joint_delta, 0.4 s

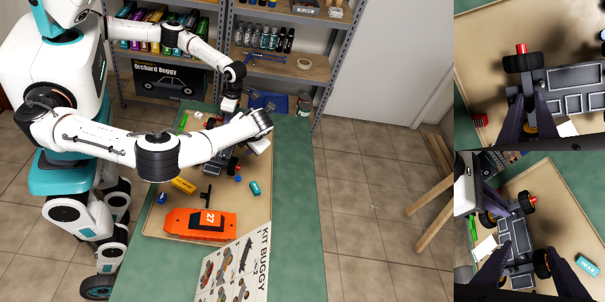R joints 101 36 -112 74 -47 61 -15, 561 -115 161, 0 54 -84, 64 -65 -41, 64. L joints 83 9 -87 62 -98 89 29, 553 51 82, 0 2 -100, -40 -91 -2, 17. Torso joints 388. Base. Camera 334 -836 901, 17 67 -72, 98 -15 9

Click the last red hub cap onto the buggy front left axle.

R494324357290412577737500 L482451487412493460267483 T499 B500500500
